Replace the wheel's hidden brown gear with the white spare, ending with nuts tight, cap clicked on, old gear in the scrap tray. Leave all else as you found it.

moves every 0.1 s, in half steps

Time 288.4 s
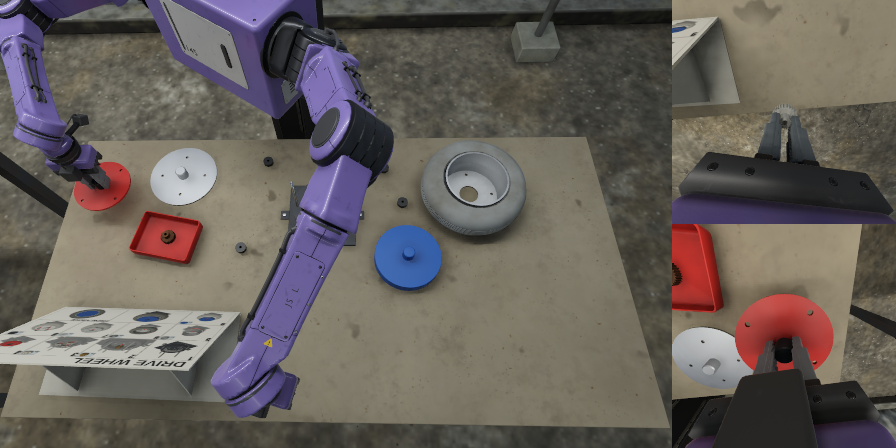C565 R347720382500600500400500496025e318657460 L468696261500600500596500471014e503615333

L503480500
hold
hold
hold
hold
B498500506
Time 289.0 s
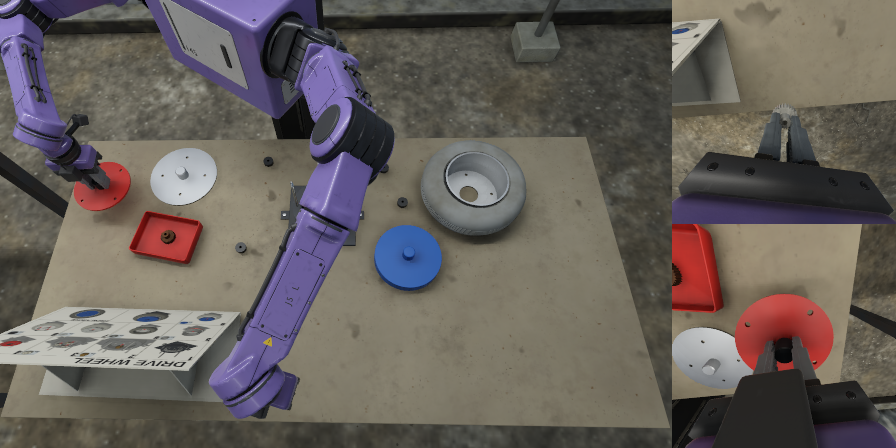C565 R347720381500600500400500496025e318657460 L469695261500600500596500471014e503614333

B493500517
B488500530
L507498501 B483499542
R506494500 L509498502 B479499553
B475499562
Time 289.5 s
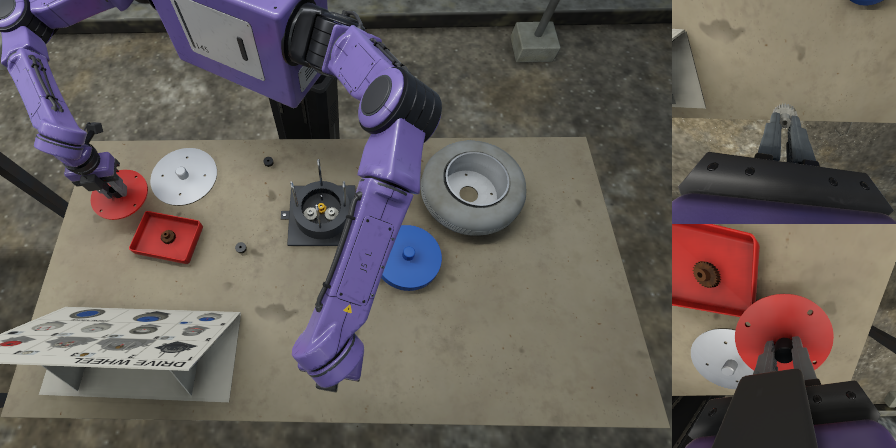C565 R359720375500600500401500485025e321657450 L494695270500600500598500483014e520614346

B472498568
R501498501 L503498503 B469498575
B468498579
B467498580
B467498582
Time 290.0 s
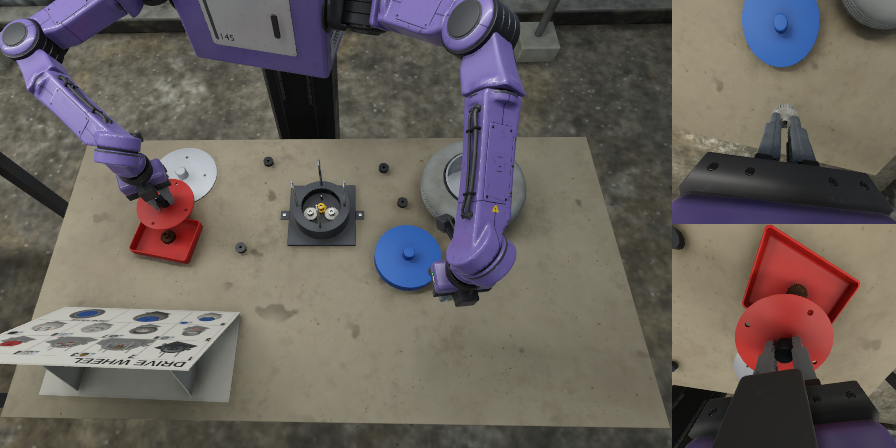C565 R393720368500600500410500456025e333657430 L553695307500600500599500512014e552614382

B468498580
B470498575
B472498569
B475498560
B479499550
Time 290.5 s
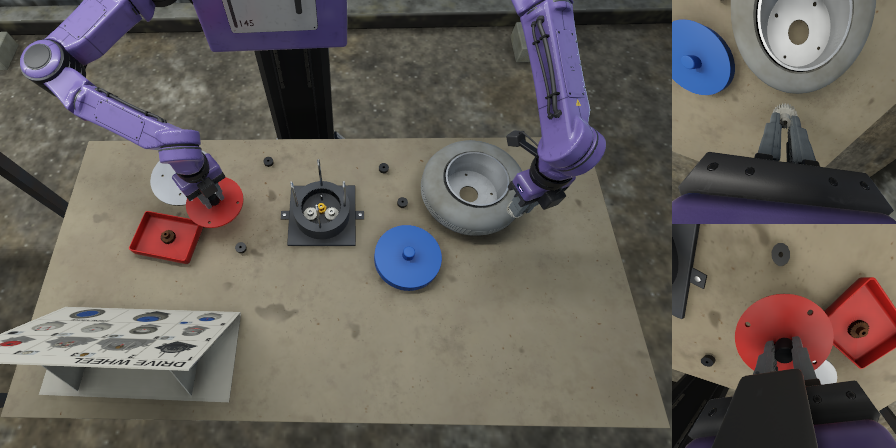C565 R422720369500600500424500435025e349657414 L592695350500600500593500537014e573614425

L497500497 B484499539
L496500496 B489499528
R497500497 B494499516
R496500499 L497500494
R496500499
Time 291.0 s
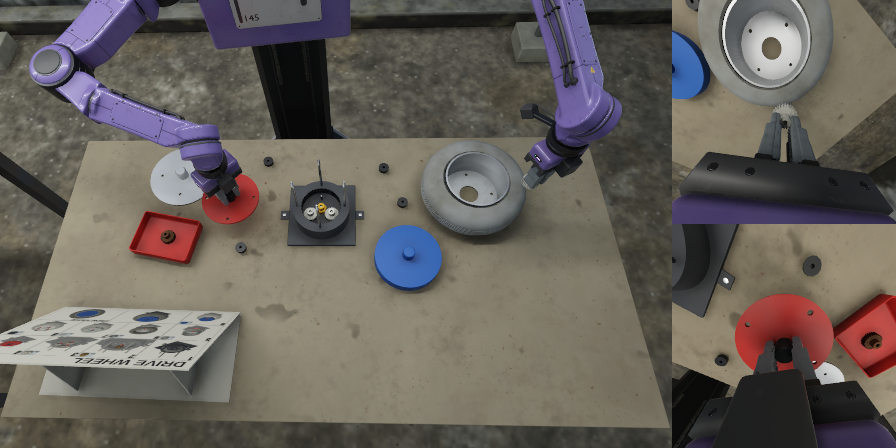C565 R429720371500600500428500430025e355657410 L600695363500600500590500543014e578614440

hold
hold
hold
L483498504500502500500 B500500500
L462496503500504500500
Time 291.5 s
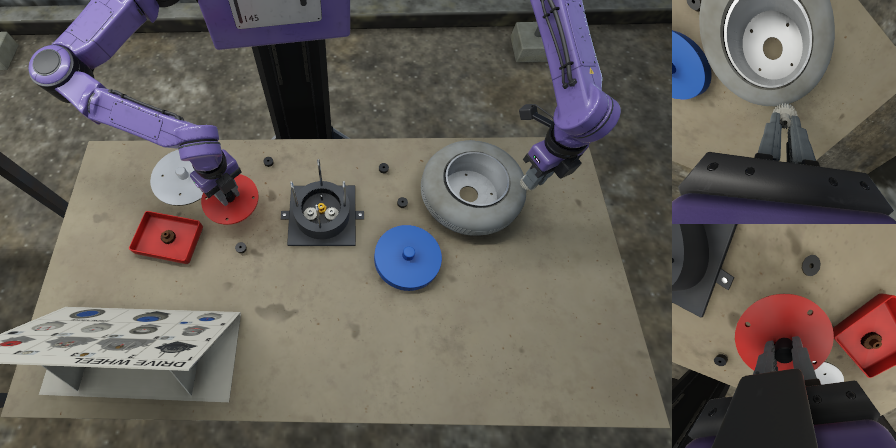C565 R429720371500600500428500430025e355657410 L599695363500600500591500542014e577614439

L427494507500508500500
L400490509500512500500
L378488513500514500500e484458515
L366488514501516501500e479458511
L358488515501516501500e475460504
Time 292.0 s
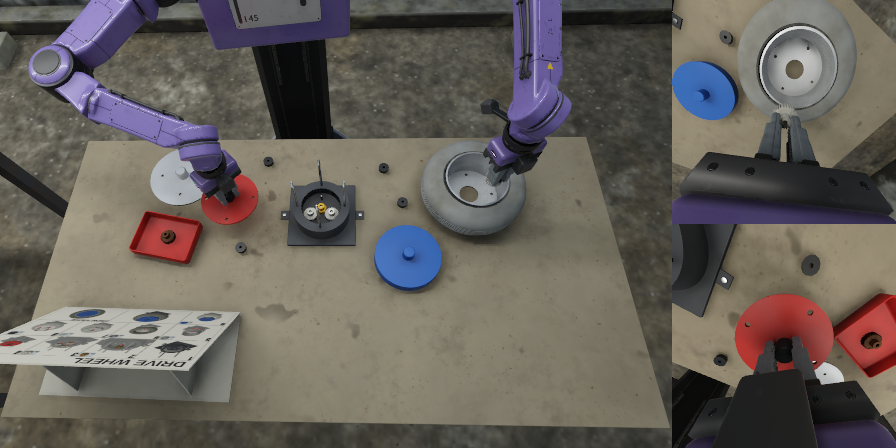C565 R429720371500600500428500430025e355657410 L578693365500600500594500535014e575606442

L356488513501518501500e467460497
L355488515500518500500e463462493
L355488515499516501500e458464489
L355488515499516501500e454466485
L356488513501516501500e451470480
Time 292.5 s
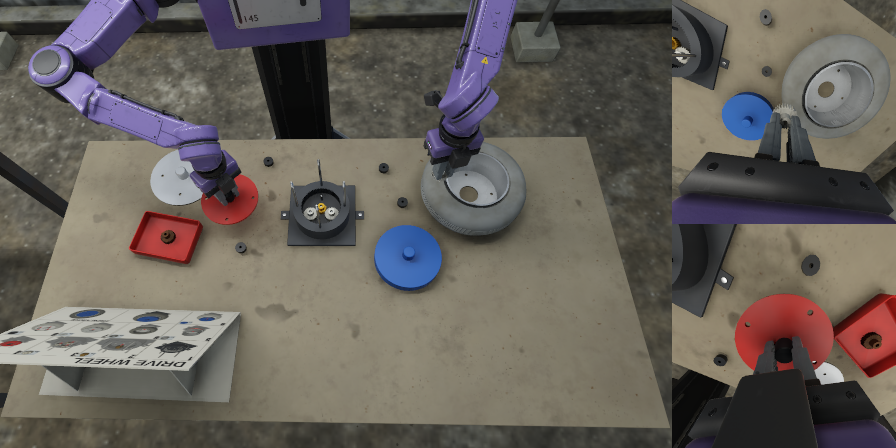C565 R429720371500600500428500430025e355657410 L549691367501600499597500523014e567598441

L356488513501518501500
L356488513501518501500
L355490515500516503500
L355488515499516501500e436480472
L355488515499516501500e435484471
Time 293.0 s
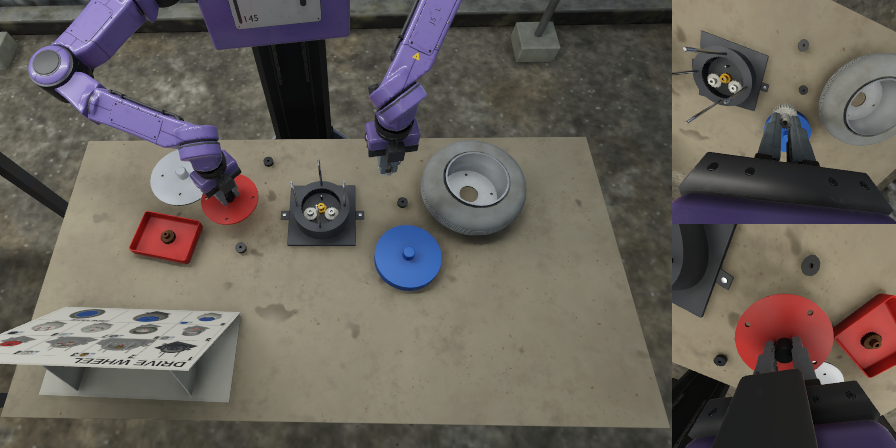C565 R429720371500600500428500430025e355657410 L520688370500600500599500512014e554593436

L356488513500518500500e432488471
L356490513501516501500e426492471
L362492513501516501500e425496470
L377498511500514503500e432500474
L400508509499512501500e442504475
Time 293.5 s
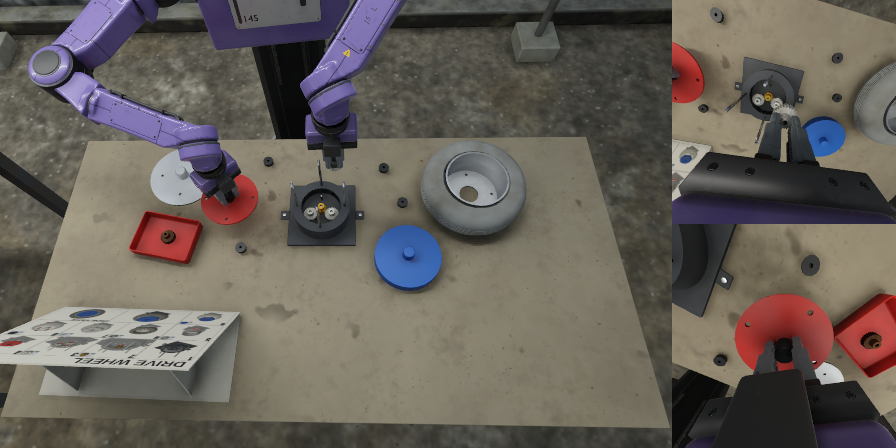C565 R429720371500600500428500430025e355657410 L492687372500600500600500501014e540591430

L432536506499508501500
L461568505
L482602502
L494624500
L499630501e475558450
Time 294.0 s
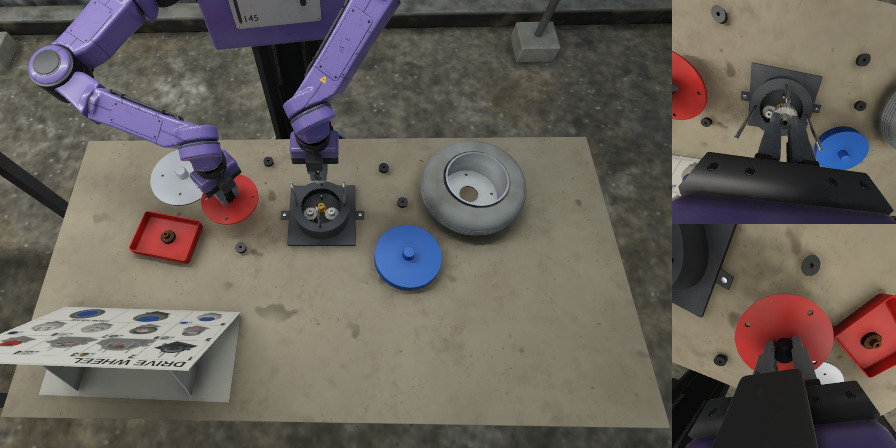C565 R429720371500600500428500430025e355657410 L485701373500600500600500498014e531596423

L501624501e478562453
L501600501
L501572501
L503540500
hold
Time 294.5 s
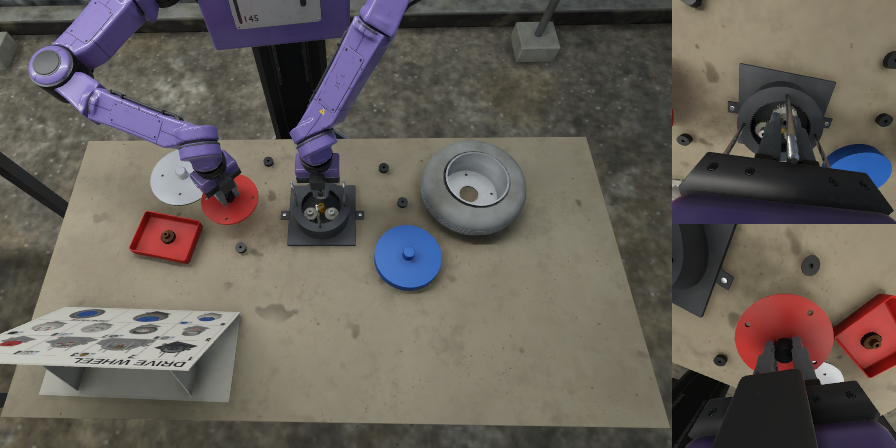C565 R429720371500600500428500430025e355657410 L485720373500600500600500498014e527606415

L500506500
hold
hold
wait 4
L500506500
L497512500
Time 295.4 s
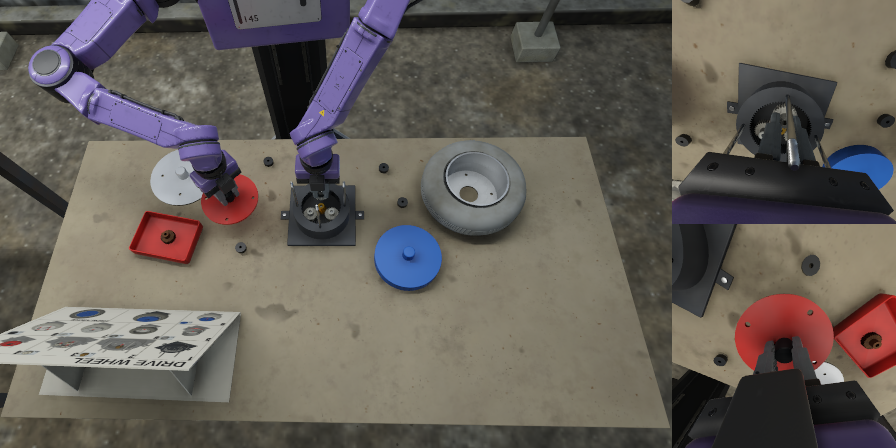C565 R429720371500600500428500430025e355657410 L485721373500600500600500498014e527606415

L497518500
L497520500
L500514500
hold
hold
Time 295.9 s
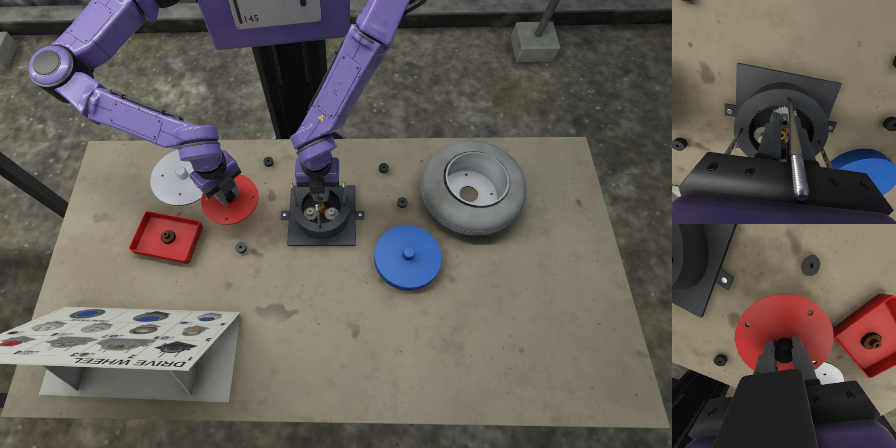C565 R429720371500600500428500430025e355657410 L485724373500600500600500498014e526608414

hold
L501508501
L500516500
L500522500
L500520500
L500514500
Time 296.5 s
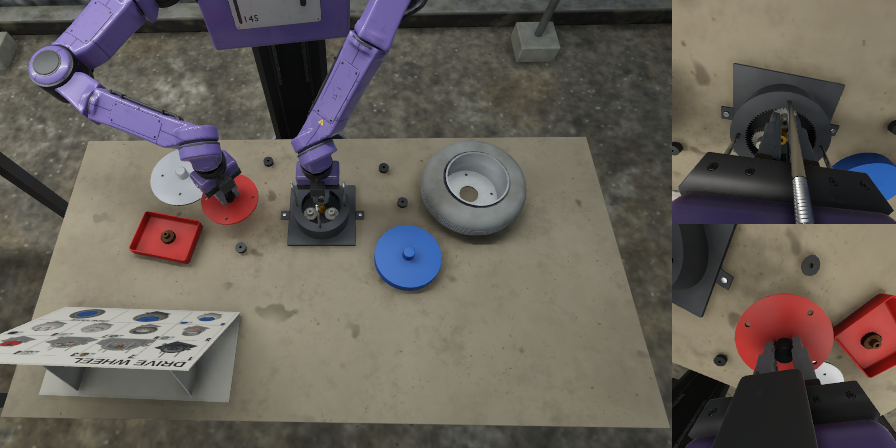C565 R429720371500600500428500430025e355657410 L485727373500600500600500498014e525610413

L500506500500500500515
L500502500500500500509
hold
hold
L500498503
L500486503
